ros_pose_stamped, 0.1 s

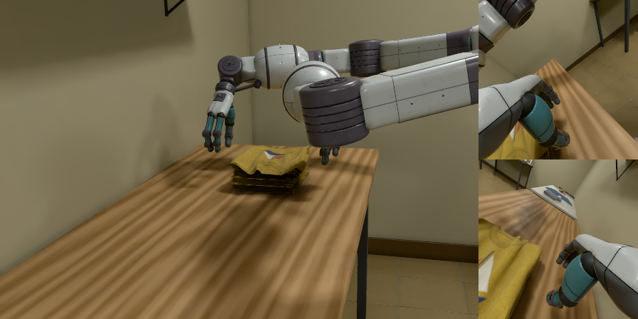R 935 -172 925, 1 8 -100, 12 99 8, 70, tips 22 13 153, 30 103 154, 6 103 154. L 589 -123 918, 1 0 -100, 8 100 0, 71, tips 21 -12 153, 30 -103 154, 5 -103 154. Base. Camera 355 1431 1325, 30 -92 -26, -95 -30 -4
right_pose: {position: {x: 0.9354, y: -0.1723, z: 0.9245}, orientation: {x: 0.058, y: 0.997, z: 0.040, w: 0.003}}
right_gripper: {position: 0.0702}
right_thumb: {thumb_x: 0.0215, thumb_y: 0.0127, thumb_z: 0.1534}
right_index: {index_x: 0.0296, index_y: 0.1033, index_z: 0.1545}
right_middle: {middle_x: 0.0057, middle_y: 0.1034, middle_z: 0.1544}
left_pose: {position: {x: 0.5892, y: -0.1227, z: 0.9180}, orientation: {x: 0.041, y: 0.999, z: -0.001, w: 0.007}}
left_gripper: {position: 0.0708}
left_thumb: {thumb_x: 0.0213, thumb_y: -0.0122, thumb_z: 0.1533}
left_index: {index_x: 0.0298, index_y: -0.1033, index_z: 0.1544}
left_middle: {middle_x: 0.0054, middle_y: -0.1034, middle_z: 0.1545}
base: {forward: 0.0000, left: 0.0000, turn_left: 0.000}

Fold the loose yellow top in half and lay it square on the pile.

right_pose: {position: {x: 0.9382, y: -0.1982, z: 0.9398}, orientation: {x: 0.057, y: 0.997, z: 0.055, w: 0.002}}
right_gripper: {position: 0.0705}
right_thumb: {thumb_x: 0.0218, thumb_y: 0.0130, thumb_z: 0.1534}
right_index: {index_x: 0.0293, index_y: 0.1032, index_z: 0.1545}
right_middle: {middle_x: 0.0057, middle_y: 0.1036, middle_z: 0.1544}
left_pose: {position: {x: 0.5787, y: -0.1072, z: 0.9334}, orientation: {x: 0.019, y: 1.000, z: 0.000, w: 0.004}}
left_gripper: {position: 0.0709}
left_thumb: {thumb_x: 0.0207, thumb_y: -0.0118, thumb_z: 0.1533}
left_index: {index_x: 0.0298, index_y: -0.1036, index_z: 0.1544}
left_middle: {middle_x: 0.0055, middle_y: -0.1032, middle_z: 0.1545}
base: {forward: -0.0001, left: -0.0001, turn_left: 0.000}
